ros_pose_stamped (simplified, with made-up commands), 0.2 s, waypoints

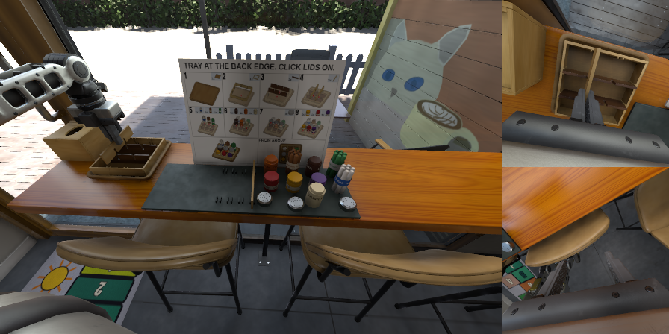R 422 -416 184, 0 0 -100, 0 -100 0, 70. L 450 569 78, 5 1 -100, 26 -97 0, 4. Base. Head 17 43. Camera 119 24 408, 70 22 -68, 29 -96 0
right_pose: {position: {x: 0.4216, y: -0.4161, z: 0.1837}, orientation: {x: -1.000, y: 0.001, z: 0.001, w: 0.000}}
right_gripper: {position: 0.0702}
left_pose: {position: {x: 0.4502, y: 0.5694, z: 0.0782}, orientation: {x: -0.991, y: -0.129, z: -0.026, w: 0.003}}
left_gripper: {position: 0.0037}
base: {forward: 0.0000, left: 0.0000, turn_left: 0.000}
head: {pan: 0.299, tilt: 0.750}

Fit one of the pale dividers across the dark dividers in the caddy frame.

right_pose: {position: {x: 0.4215, y: -0.4161, z: 0.1838}, orientation: {x: -1.000, y: 0.001, z: 0.001, w: 0.000}}
left_pose: {position: {x: 0.4483, y: 0.5689, z: 0.0722}, orientation: {x: -0.991, y: -0.130, z: -0.026, w: 0.002}}
left_gripper: {position: 0.0000}
base: {forward: -0.0001, left: 0.0000, turn_left: 0.000}
head: {pan: 0.296, tilt: 0.750}
